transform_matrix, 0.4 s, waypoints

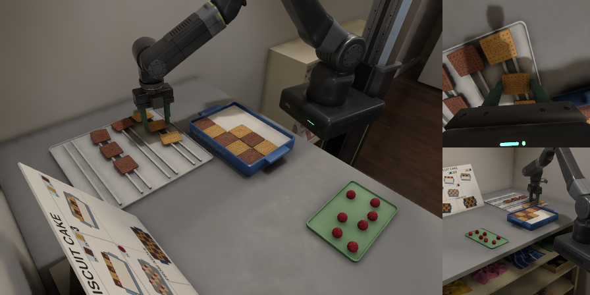R 671 -125 880, 0 0 -100, -100 2 0, 59. Base. Camera 885 628 1419, -40 -66 -64, -87 49 4
matrix: -0.023 -1.000 0.001 0.671 -1.000 0.023 0.001 -0.125 -0.001 -0.001 -1.000 0.880; gripper: 0.059
base: 0.000 0.000 0.000

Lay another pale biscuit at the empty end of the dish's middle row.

matrix: 0.066 -0.998 0.023 0.611 -0.998 -0.066 0.007 -0.103 -0.005 -0.024 -1.000 0.922; gripper: 0.056
